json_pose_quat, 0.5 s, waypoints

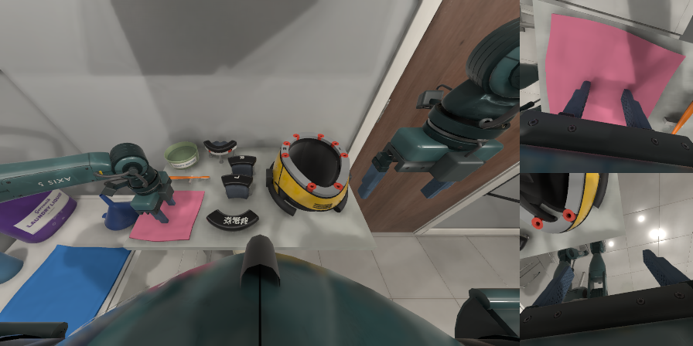R 301 -252 225, 0 0 -100, 0 -100 0, 110. L 384 281 15, 0 0 -100, 100 0 0, 50. Base. Head 0 47. Camera 108 -1 479, 68 0 -73, 0 -100 0
{"right": {"position": [0.301, -0.252, 0.225], "rotation": [0.001, 1.000, 0.002, 0.000], "gripper": 0.110}, "left": {"position": [0.384, 0.281, 0.015], "rotation": [0.001, 0.707, 0.708, 0.000], "gripper": 0.050}, "base": [0.000, 0.000, 0.000], "head": [0.000, 0.820]}

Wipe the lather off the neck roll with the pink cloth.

{"right": {"position": [0.302, -0.252, 0.225]}, "left": {"position": [0.384, 0.281, 0.011], "rotation": [0.000, 0.707, 0.708, 0.002], "gripper": 0.030}, "head": [0.000, 0.819]}
